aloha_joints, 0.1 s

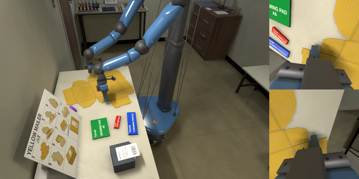R joints -10 31 43 -20 -78 11, 586 -200 43, 0 -34 -94, 7 -94 34, 0. L joints -12 32 42 -20 -79 12, 585 187 43, 0 34 -94, -7 -94 -34, 0. Torso joints 803. Base. Camera 841 1096 929, -36 -67 -65, -89 46 2
[-0.204, 0.554, 0.731, -0.347, -1.371, 0.217, 0.00, -0.178, 0.546, 0.744, -0.350, -1.370, 0.194, 0.00, 0.803, 0.000, 0.000, 0.000]

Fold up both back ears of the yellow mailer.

[-0.203, 0.556, 0.728, -0.347, -1.370, 0.216, 0.00, -0.179, 0.542, 0.753, -0.350, -1.374, 0.193, 0.00, 0.803, 0.000, 0.000, 0.000]
